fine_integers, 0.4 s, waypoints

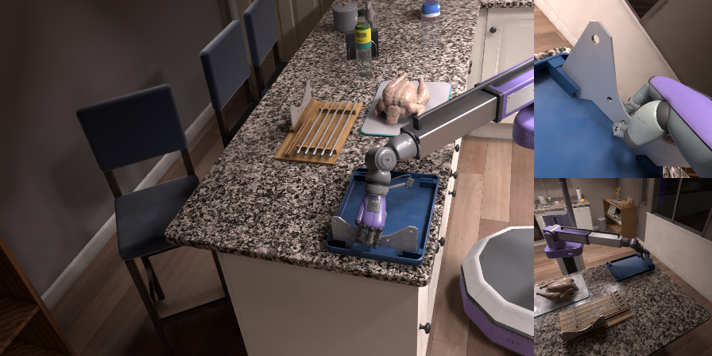R 305 803 38, 11 10 -99, -40 92 5, 1, tips 15 40 122, 20 56 121, 4 55 123, -13 53 120, -28 52 107. Base. Camera -232 1699 1072, 57 -57 -59, -78 -61 -16
30473,80294,3766,-6064,29542,1087,100,1532,3954,12208,2036,5610,12136,402,5499,12278,-1254,5317,11951,-2778,5153,10653,0,0,0

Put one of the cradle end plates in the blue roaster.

30462,80288,3659,-6061,29554,1081,684,1524,3578,12199,2034,5987,12255,405,5856,12259,-1249,5685,11938,-2774,5544,10772,-1,2,0
